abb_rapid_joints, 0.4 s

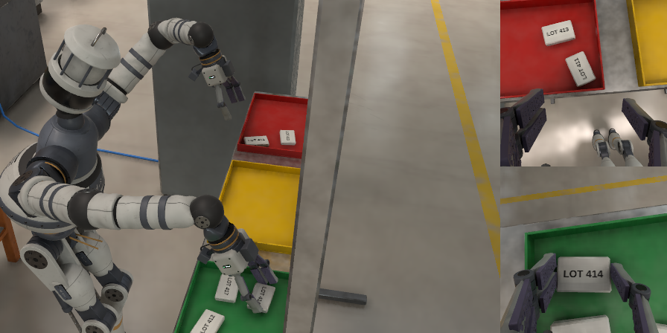R joints 135 37 59 40 -67 -70 7, 623 -413 1029, 51 -3 -86, -13 -99 -4, 69. L joints 156 39 75 91 -68 -91 45, 446 186 1120, 40 -3 -91, -8 -100 0, 95. Torso joints 416. Camera 706 -1255 1972, -11 80 -59, 99 16 4
T_ROB_R: MoveAbsJ [135.1,36.7,59.2,39.8,-67.2,-70.3,7.2], vmax, fine, tool0;
T_ROB_R: g_MoveTo 68.8;
T_ROB_L: MoveAbsJ [155.7,38.6,74.6,90.6,-67.9,-90.6,45.2], vmax, fine, tool0;
T_ROB_L: g_MoveTo 95.5;
Set_torso [416.5];

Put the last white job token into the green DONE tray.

T_ROB_R: MoveAbsJ [135.2,36.8,59.1,40.1,-67.2,-70.2,7.4], vmax, fine, tool0;
T_ROB_R: g_MoveTo 84.0;
